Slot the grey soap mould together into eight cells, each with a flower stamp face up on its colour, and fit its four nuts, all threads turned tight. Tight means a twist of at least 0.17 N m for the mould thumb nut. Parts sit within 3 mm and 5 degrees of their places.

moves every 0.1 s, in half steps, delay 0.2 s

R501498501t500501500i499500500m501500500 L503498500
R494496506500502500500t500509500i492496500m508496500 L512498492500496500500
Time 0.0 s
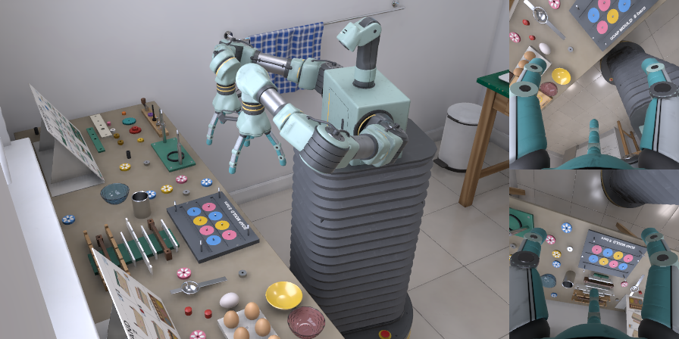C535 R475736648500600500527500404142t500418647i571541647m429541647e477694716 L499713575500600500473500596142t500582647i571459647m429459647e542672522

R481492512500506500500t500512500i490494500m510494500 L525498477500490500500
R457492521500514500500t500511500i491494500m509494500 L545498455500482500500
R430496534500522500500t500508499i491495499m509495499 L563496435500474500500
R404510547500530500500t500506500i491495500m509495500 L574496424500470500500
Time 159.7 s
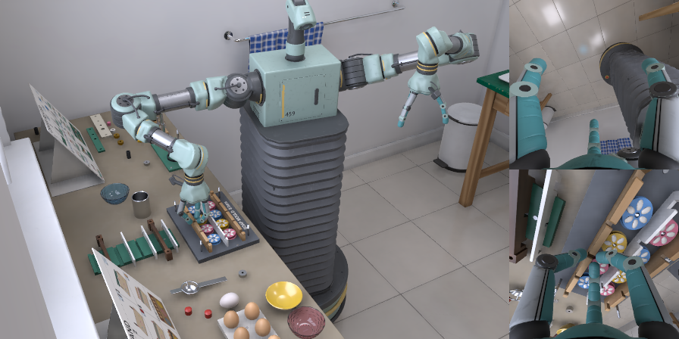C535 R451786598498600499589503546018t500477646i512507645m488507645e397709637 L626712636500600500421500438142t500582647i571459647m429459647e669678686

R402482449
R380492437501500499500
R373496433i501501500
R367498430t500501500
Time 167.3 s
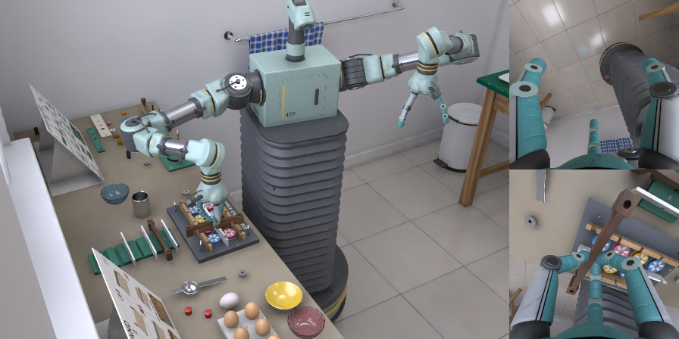C535 R469774580501600496461504592004t500485646i508505644m497505645e407720619 L627713636500600500421500438142t500582647i571459647m429459647e668678686

R508514506
hold
hold
hold
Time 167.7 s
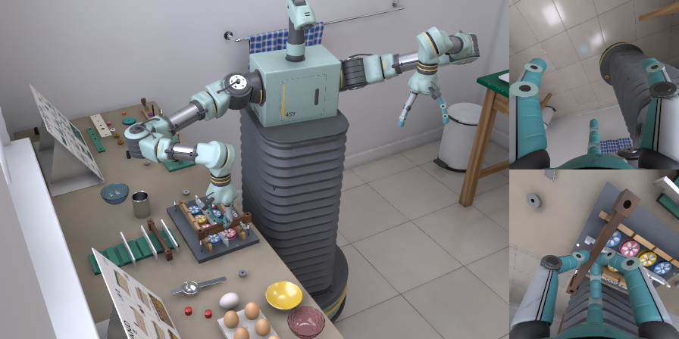C535 R475776581502600497452504588004t500485646i508505644m497505645e411723615 L627712636500600500421500438142t500582647i571459647m429459647e669678686

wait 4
R499498501
hold
R497498500
R499498501
hold
hold
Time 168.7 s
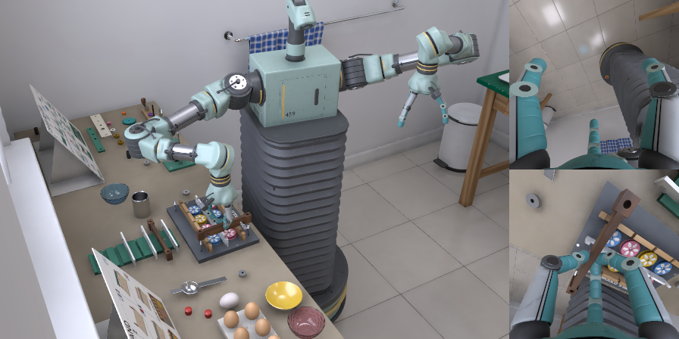C535 R475777581502600497453504588004t500485646i508505644m497505645e411723615 L627712636500600500422500438142t500582647i571459647m429459647e669678686

R500500503497504500500
R503502503494506500500
R503504503
R501504501
R500504503
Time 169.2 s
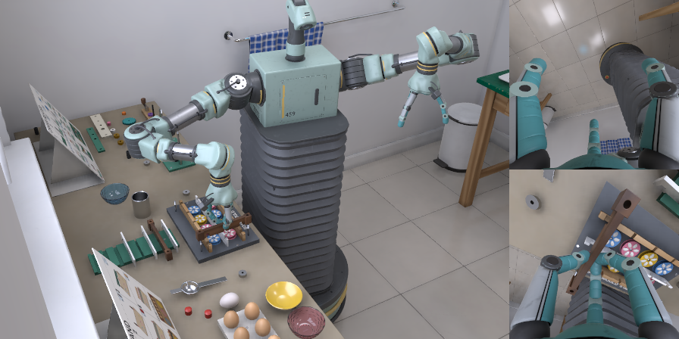C535 R474777581502600496454505589004t500485646i508505644m497505645e411723615 L627713636500600500421500438142t500582647i571459647m429459647e669678686

hold
R500498503
hold
hold
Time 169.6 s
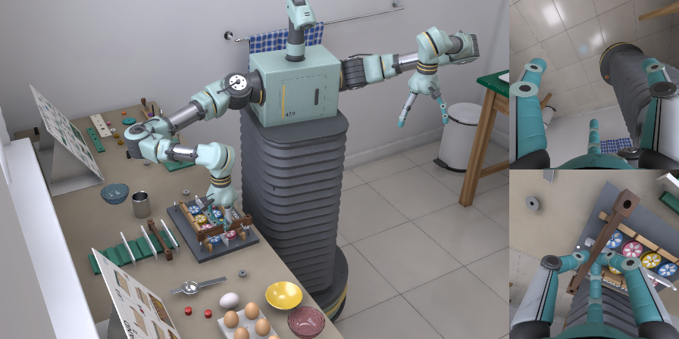C535 R475778581502600494455506589004t500485646i508505644m497505645e411724615 L627712636500600500421500438142t500582647i571459647m429459647e669678686

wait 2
R499498501499500499500
R499500501
R500502503
R500502503
R501504501
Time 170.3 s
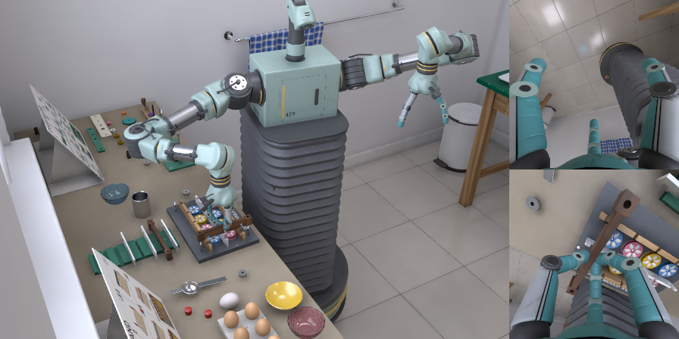C535 R475778581503600494455506589004t500485646i508505644m497505645e410723616 L627712636500600500421500438142t500582647i571459647m429459647e669678686

R500508500
R500510500
R500510503
R500510503
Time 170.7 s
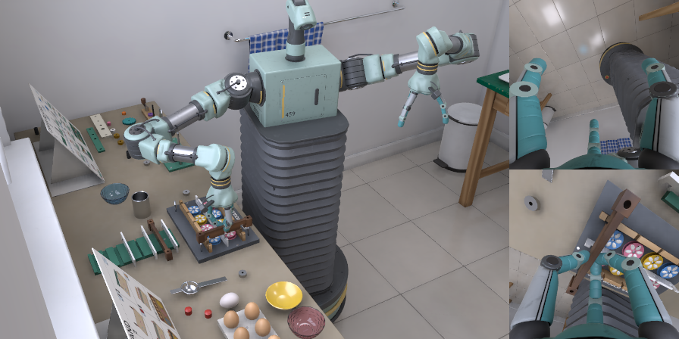C535 R475780581503600494455507589004t500485646i507505644m497505645e410724616 L627712636500600500421500438142t500582647i571459647m429459647e669678686

R500512503
R500512503
R500510503
R500510503
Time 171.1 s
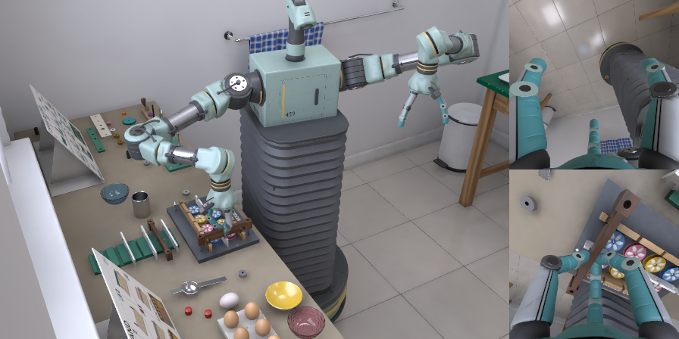C535 R475782581503600494455506589004t500485646i508505644m497505645e410725616 L627712636500600500421500438142t500582647i571459647m429459647e669678686

R499510501
R499510501
R501510501
R500496503
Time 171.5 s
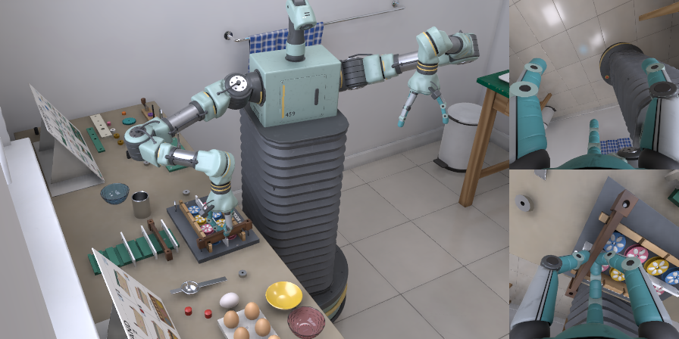C535 R475784581503600494455506589004t500485646i508505644m497505645e410726616 L627712636500600500421500438142t500582647i571459647m429459647e669678686

hold
hold
R501496501
hold
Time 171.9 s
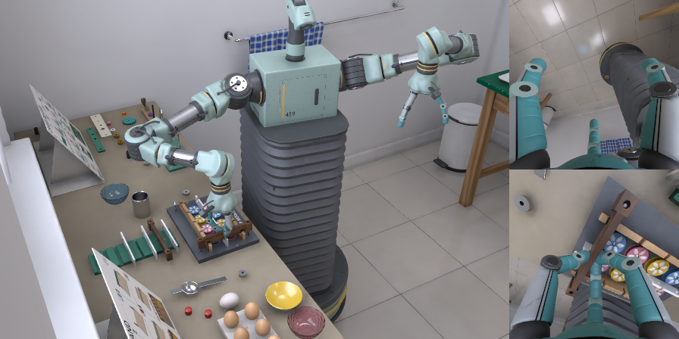C535 R475784581503600494455506589004t500485646i508505644m497505645e410726616 L627713636500600500421500438142t500582647i571459647m429459647e669678686

hold
Rt500513493i487492491m515489488
R501496501t500505498i495497498m505496497
R501494501t500499500i501500500m499500500
R500492503t500498500i502501500m498501500
R500486503t500497500i503501500m497501500
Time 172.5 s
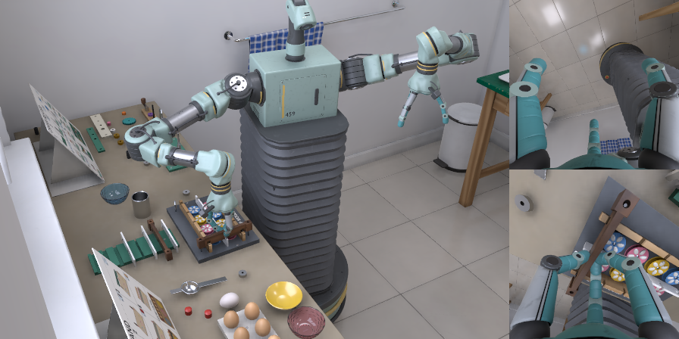C535 R475784581503600494455507589005t500484646i508505644m497505645e410726616 L627712636500600500421500438142t500582647i571459647m429459647e668678686

R501482501t500496500i503502500m497502500
R504476499t500487500i512506501m481509500
R511474497t500487500i515508502m477510500
R521478493501498501500t500492500m482507501
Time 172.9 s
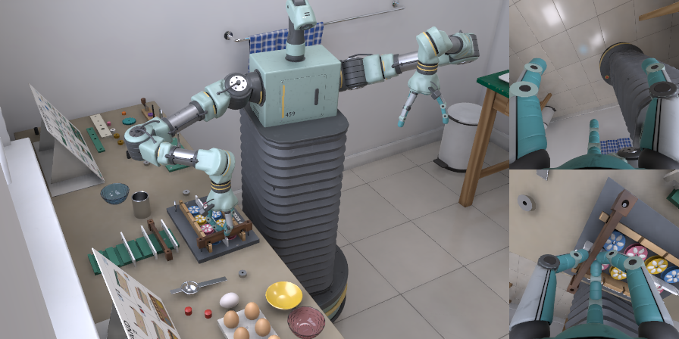C535 R475783581503600494455507589012t500481646i511507644m494507646e410725616 L627712636500600500422500438142t500582647i571459647m429459647e669678686

R530486491504498502500t500497500i508504501
R531492490504496502500i504502501
R526494492
R514496498
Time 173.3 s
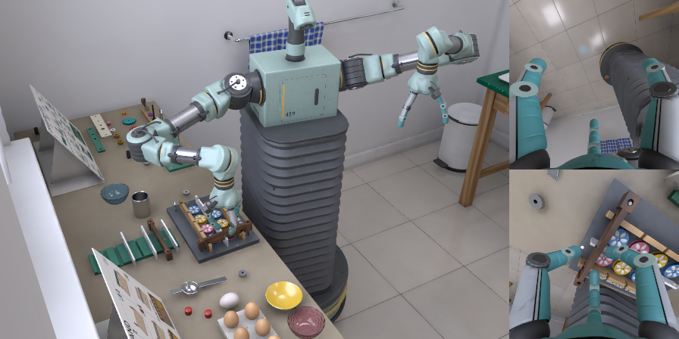C535 R478779579502600495454506589044t500469646i525514646m474516646e413725613 L627712636500600500422500438142t500582647i571459647m429459647e669678686

R506498500
R500498503500500500500
hold
hold
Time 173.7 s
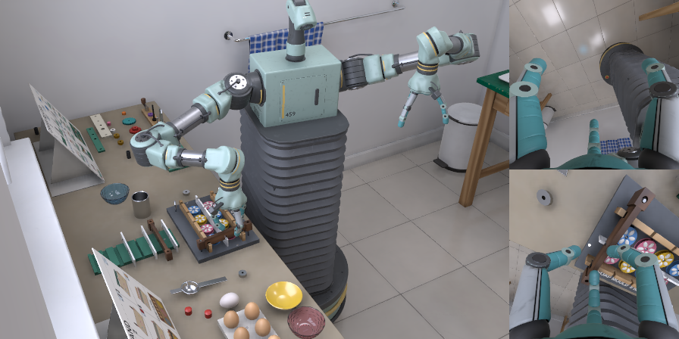C535 R481779578502600496453504588046t500469646i526515647m473516647e416726610 L627713636500600500421500438142t500582647i571459647m429459647e669678686

hold
R500502500
R499506501
R499510501
R500510503
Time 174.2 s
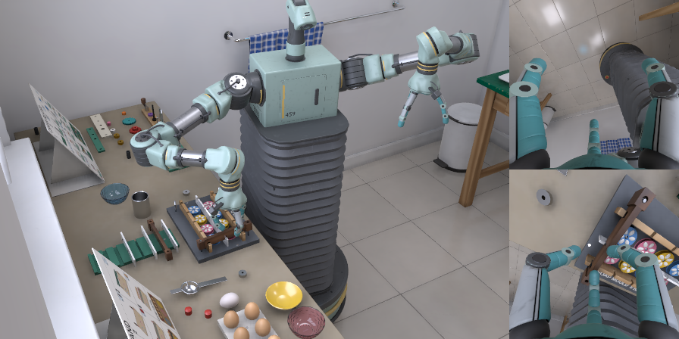C535 R481779578502600496453504588046t500469646i526515647m473516647e416726609 L627712636500600500422500438142t500582647i571459647m429459647e669678686

R500510503
R500514503
R499514501
R500510500
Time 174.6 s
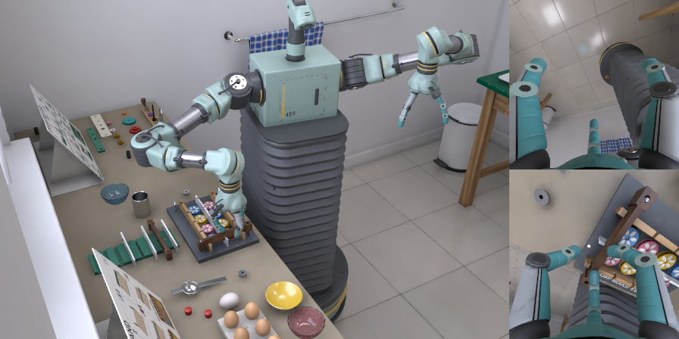C535 R481781578502600496453504588046t500469646i526515647m473516646e416727610 L627712636500600500421500438142t500582647i571459647m429459647e669678686

R500508500
R500508503
R500510503
R500510503
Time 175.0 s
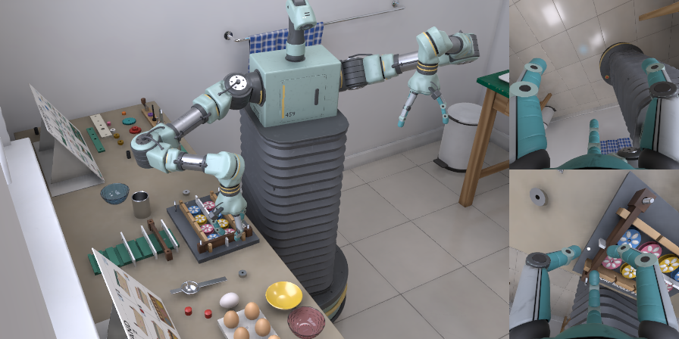C535 R481784578502600496453504588046t500469646i526515647m473516647e416728610 L627713636500600500421500438142t500582647i571459647m429459647e669678686

R499510501
R499508501
hold
hold
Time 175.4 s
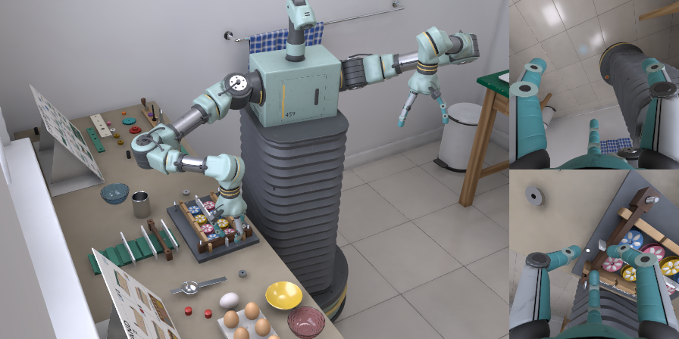C535 R481786578502600496453504588046t500469646i526515647m473516647e416729610 L627712636500600500421500438142t500582647i571459647m429459647e669678686

R497484503500496500500t500504500i497498500m503498500
R491468503501492501500m504498500
R467460503501476501500t500501500i499499500m501499500
R440466504501456501500t500505498i492496497m507496497
R405480507501430501500t500501500i499500500m501499500
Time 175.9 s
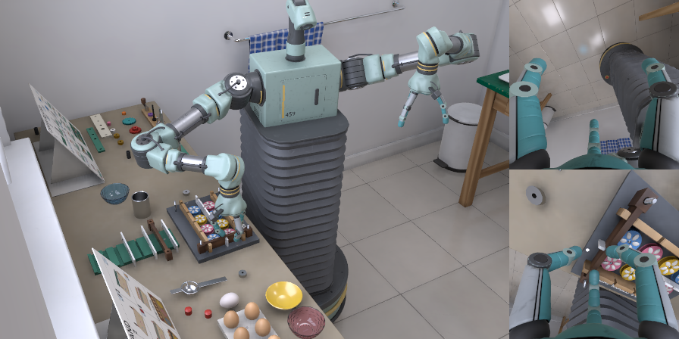C535 R481784578502600497451504587041t500472646i525514647m475515646e416728610 L627713636500600500422500438142t500582647i571459647m429459647e669678686

R379488510501412501500t500507498i491495497m508495497
R358494510501398501500t500512496i485491493m515491493
R351496512501392501500t500498501i502501501m498501501
R351498509501388501500t500495502i507504503
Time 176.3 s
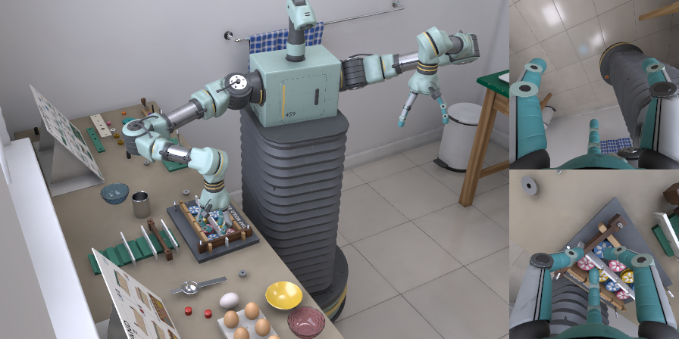C535 R467780579502600498423502564033t500475646i520512645m479512645e407720619 L627713636500600500421500438142t500582647i571459647m429459647e669678686

R355498510500390503500m490506505
R368500509500398503500t500497501
R384504508498410504500
R411516508500430503500
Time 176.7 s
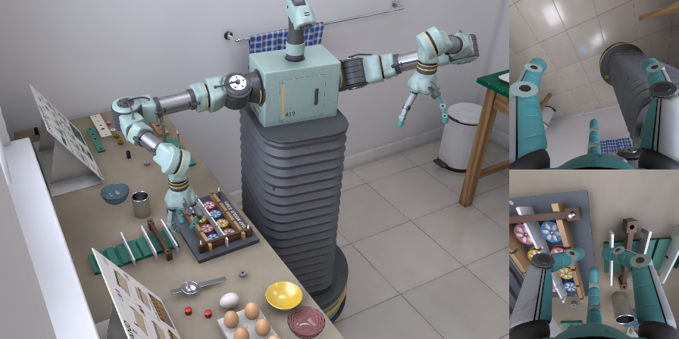C535 R440780581502600500400502503033t500474646i521512646m479512646e397710636 L626712636500600500422500438142t500582647i571459647m429459647e669678686

R435528507500450503500
R463532505500472500500
R484530504
R497518503499496501500
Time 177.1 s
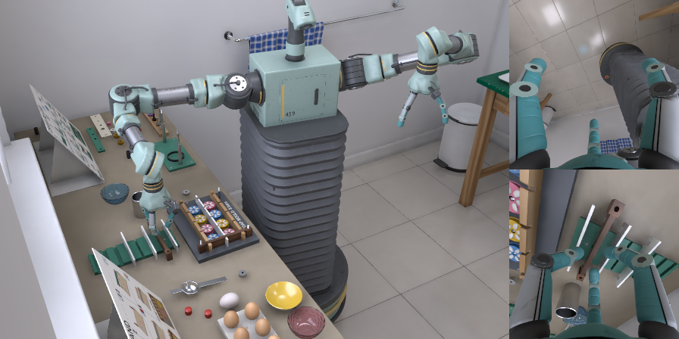C535 R422783582500600500409500458036t500474646i522513647m477513647e394704644 L626712636500600500422500438142t500582647i571459647m429459647e669678686

hold
hold
R501496501500500500500
hold
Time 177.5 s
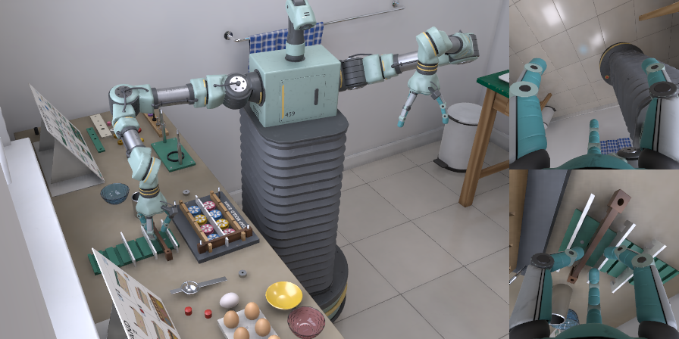C535 R420787582500600500412500453036t500474646i522513647m477513647e394705644 L626712636500600500422500438142t500582647i571459647m429459647e668678686

hold
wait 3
R503496503
hold
hold
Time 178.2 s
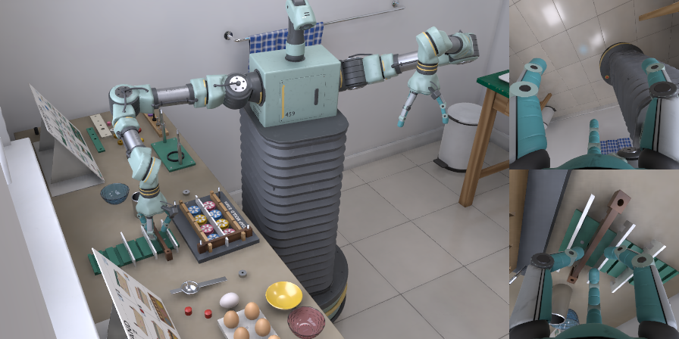C535 R420787582500600500412500453036t500474646i522513647m477513647e394705643 L626712636500600500421500438142t500582647i571459647m429459647e668678686

hold
R504510502t500504500i496498500m504498500
R506520500
R507528502500498500500t500504500i496498500m505497500
R503526500t500504500i496497500m505497500
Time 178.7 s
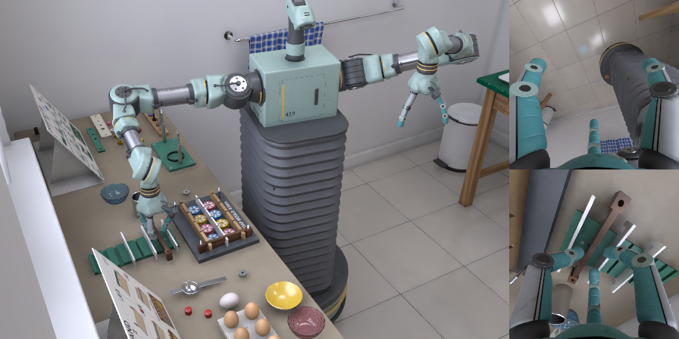C535 R420787582500600500412500453035t500474646i522513647m478513647e395705643 L626712636500600500421500438142t500582647i571459647m429459647e668678686

R503518503t500504500i496497500m505497500
Rt500504500i496497500m505497500
R503500506t500504500i495498500m505497500
Rt500504500i495498500m505497500
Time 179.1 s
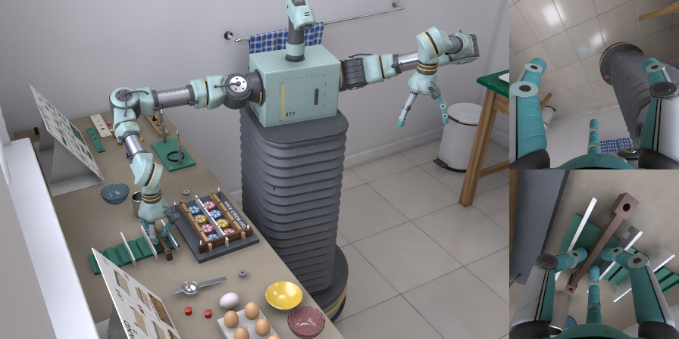C535 R421792582500600500412500452023t500480646i517510647m483510647e395706642 L626712636500600500422500438142t500582647i571459647m429459647e669678686

Rt500504500i495498500m505497500
Rt500499500i495497500m503498500
Rt500499500i495497500m500499499
Ri495496499
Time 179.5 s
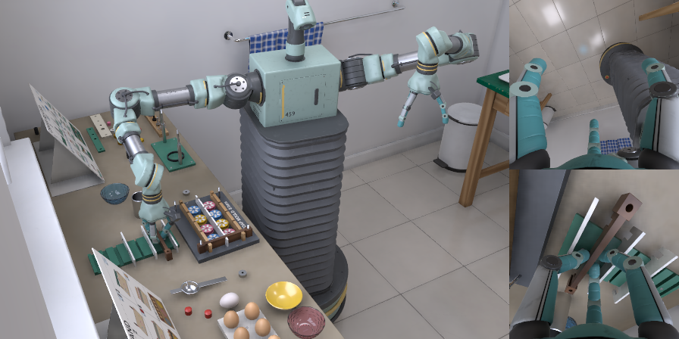C535 R421793582500600500412500452014t500484647i512508647m488507647e395706642 L626712636500600500421500438142t500582647i571459647m429459647e669678686

Ri495496499
Rt500501500i498498499m501499500
Rt500509497i490493494m510494495
R501496501t500516492i482489486m519489488
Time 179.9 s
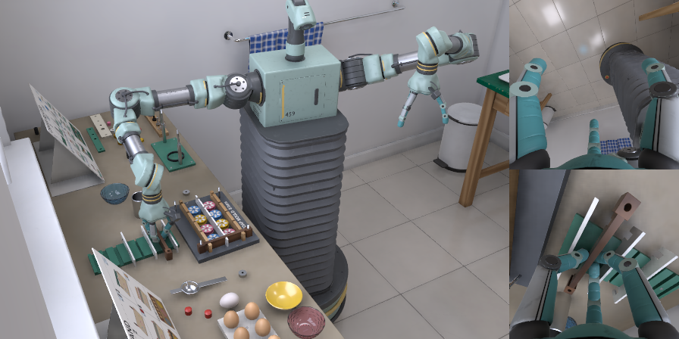C535 R421793582500600500412500452011t500482647i508506647m489506646e395706642 L626712636500600500422500438142t500582647i571459647m429459647e669678686

R501492501t500520489i478486482m523487484
R501482501
R501464501t500519490
R503442503500502500500
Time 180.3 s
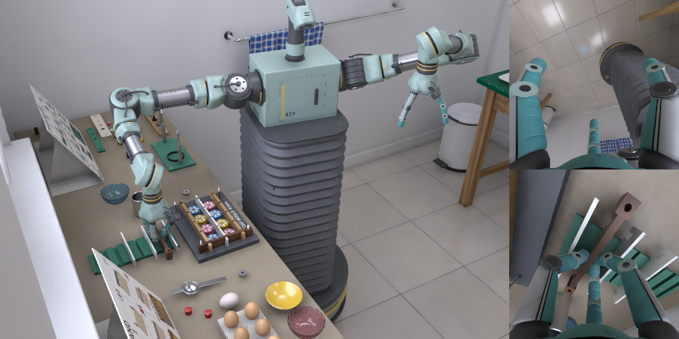C535 R421792582500600500412500452004t500484646i504505645m493505645e395706642 L626712636500600500421500438142t500582647i571459647m429459647e669678686

R508416503500506500500
R518396505500516500500
R544390508500534500500
R572398515500558500500
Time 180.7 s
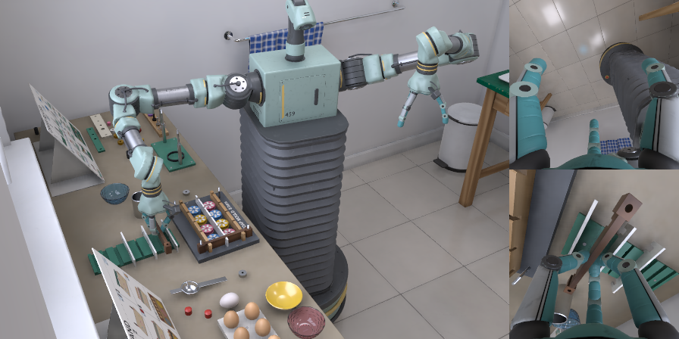C535 R422784582500600500412500453004t500484646i504505645m493505645e394704644 L626712636500600500421500438142t500582647i571459647m429459647e669678686

R603420518500582500500
R623440522500600500500
R631462522500606500500
R625476522500604500500
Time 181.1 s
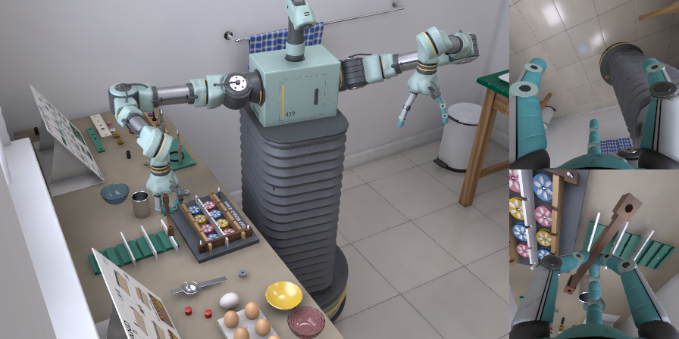C535 R433766584500600500402500482004t500484646i504505645m493505645e395703643 L626712636500600500421500438142t500582647i571459647m429459647e668678686

R608488518500592500500e536542422
R590494517499576499500e537532432
R566498514499556499500
R546498511501540499500
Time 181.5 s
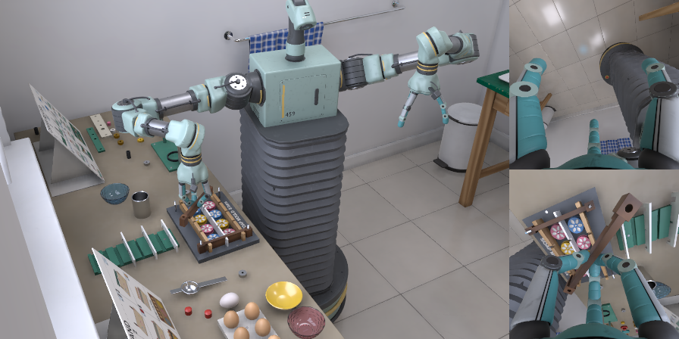C535 R455761587499600500410499543004t500484646i504505645m493505645e400711630 L627713636500600500421500438142t500582647i571459647m429459647e668678686

R525498506501522499500
R511498503501510499500
hold
hold
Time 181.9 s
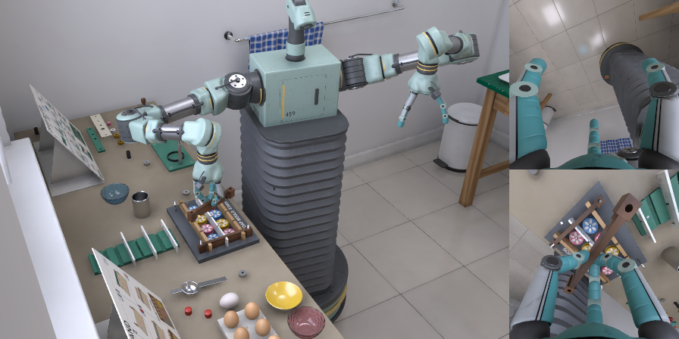C535 R465761588500600500425500566004t500484646i504505645m493505645e404715622 L627713636500600500421500438142t500582647i571459647m429459647e669678686

hold
hold
B500500499
B494498491
B484495475
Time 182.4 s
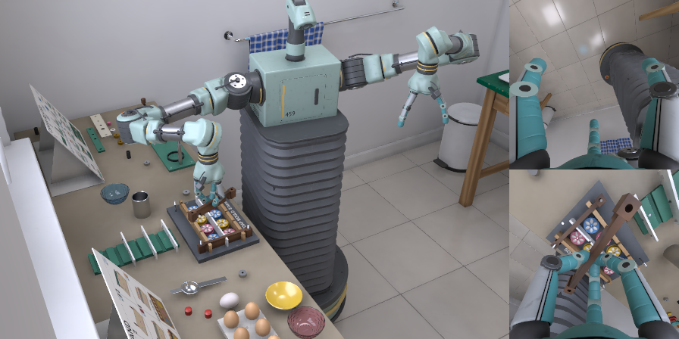C535 R465761588500600500426500567004t500484646i504505645m493505645e404715622 L627712636500600500422500438142t500582647i571459647m429459647e669678686

B472491456
B463489441
R490496510 B458488435
B459488436
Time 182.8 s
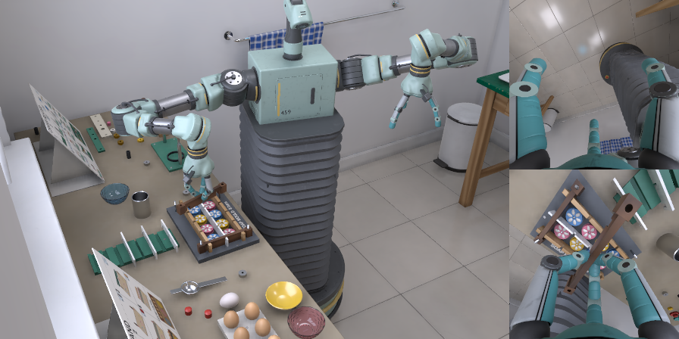C535 R453761600500600501432499573004t500484646i504505645m493505645e397715635 L618713633499600501417500445142t500582647i571459647m429459647e664678683

B465490446
B476493461
B489497481
hold
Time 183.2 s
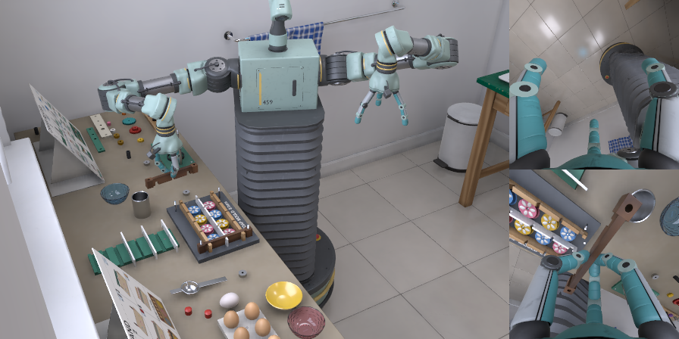C535 R427761629501600500445501583004t500484646i504505645m493505645e379715673 L595712635501600500409500459142t500582647i571459647m429459647e650678674

hold
hold
hold
hold
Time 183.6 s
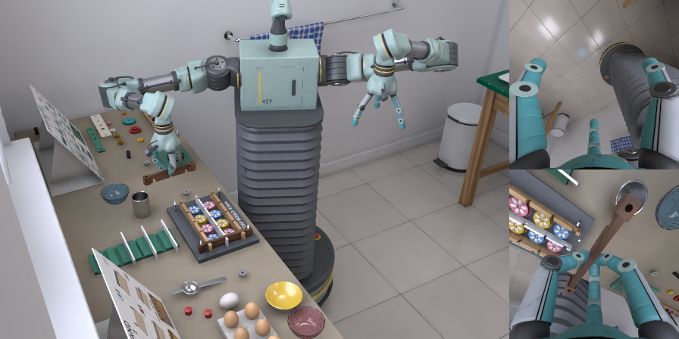C535 R426761630500600500446500584004t500484646i504505645m493505645e377715679 L595713633500600501408500461142t500582647i571459647m429459647e648678672

hold
hold
hold
R516494499500502500500
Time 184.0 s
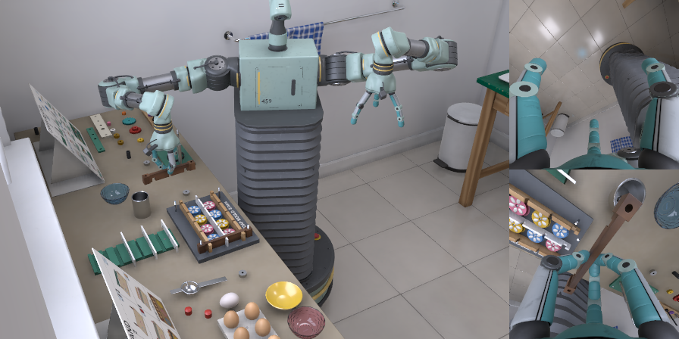C535 R425761632500600500446500584004t500484646i504505645m493505645e376715680 L594712635500600500408500461142t500582647i571459647m429459647e648678672

R534490501499504499500
R565494499496506498500 L500496506
R586506495496508498500
R596528494496508498500
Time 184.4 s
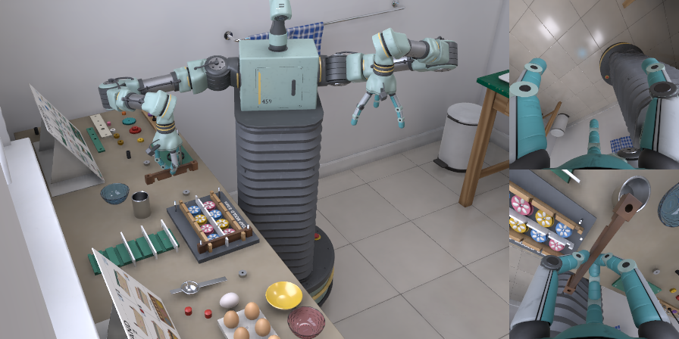C535 R429761631501600500447500585004t500484646i504505645m493505645e377715678 L594713634500600500408500461142t500582647i571459647m429459647e648678672

R588546494497508497500
R564562497497506497500
R537566501 L500498503
R514558503
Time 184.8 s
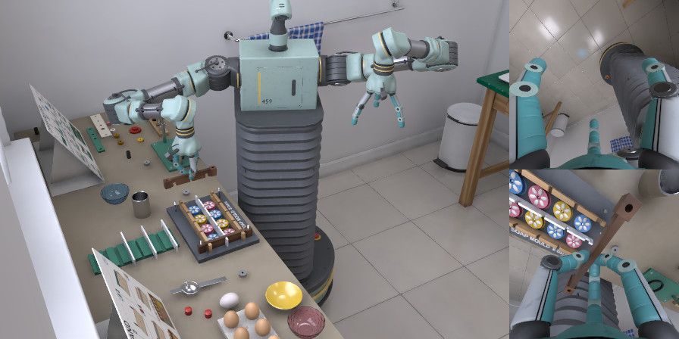C535 R445766630501600498452503588004t500484646i504505645m493505645e383722665 L594712634500600500408500461142t500582647i571459647m429459647e648678672

R504542504
R500522503
hold
hold
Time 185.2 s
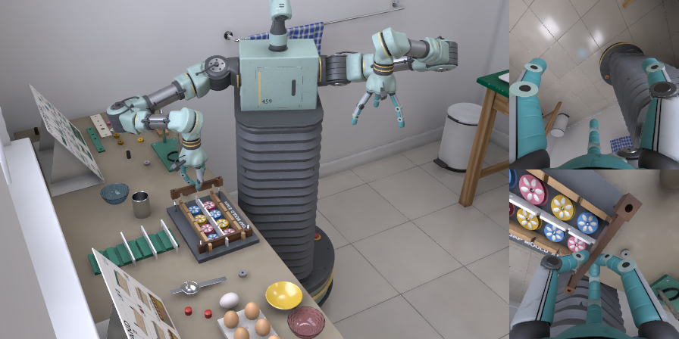C535 R448776630502600497453504588004t500484646i504505645m493505645e386729664 L594712634500600500408500461142t500582647i571459647m429459647e648678672

hold
hold
hold
hold
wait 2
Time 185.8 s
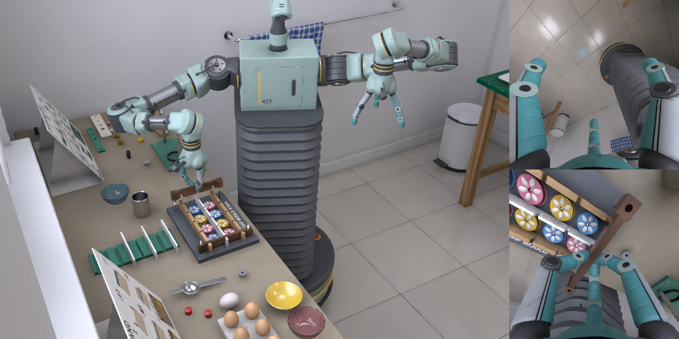C535 R448777630502600497452504588004t500484646i504505645m493505645e385730664 L594712634500600500408500461142t500582647i571459647m429459647e648678672

hold
R499498501
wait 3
R500498503497498500500
R498500504496496498500
R498504504
R498504504
R500502503
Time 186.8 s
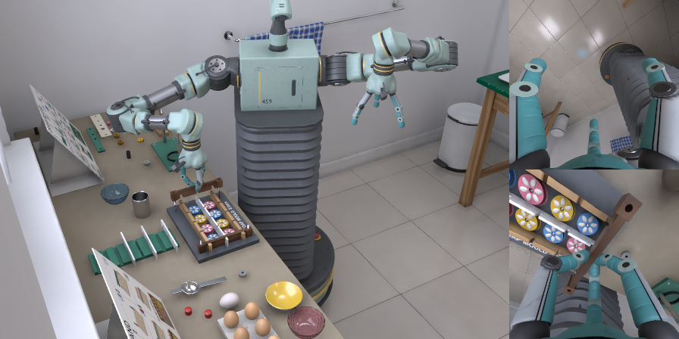C535 R448777630503600495451505587004t500484646i504505645m493505645e385729665 L594712634500600500408500461142t500582647i571459647m429459647e648678672

hold
hold
hold
hold
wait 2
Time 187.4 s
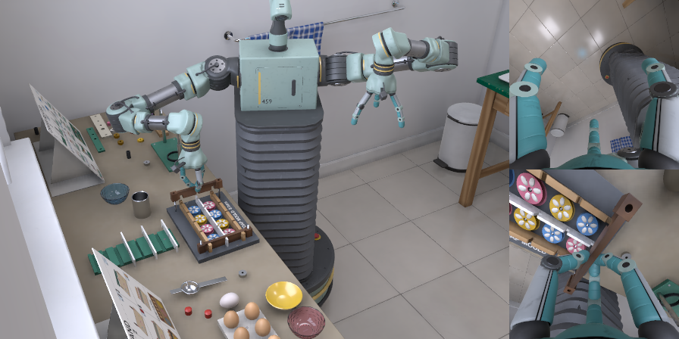C535 R447778630503600495451506587004t500484646i504505645m493505645e385730666 L594712634500600500408500461142t500582647i571459647m429459647e648678672

hold
R500500503
R500502503
R500504503
R500506503
R501508501
R501510501499498499500
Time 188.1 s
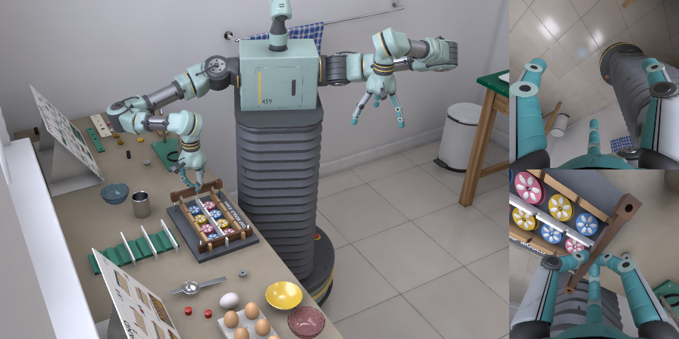C535 R447779630503600495451506587004t500484646i504505645m493505645e385730666 L594712634500600500408500461142t500582647i571459647m429459647e648678672

R500510500
R499510501
R500510503
R500510503
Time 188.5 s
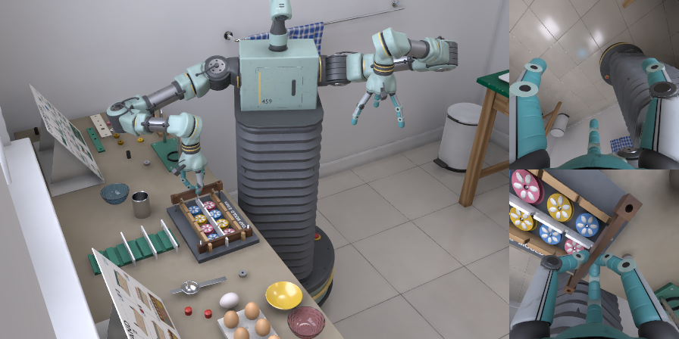C535 R448781630504600495450506587004t500484646i504505645m493505645e384731667 L594712634500600500408500461142t500582647i571459647m429459647e648678672

R501510501
R500510500
R501512501
R500512503
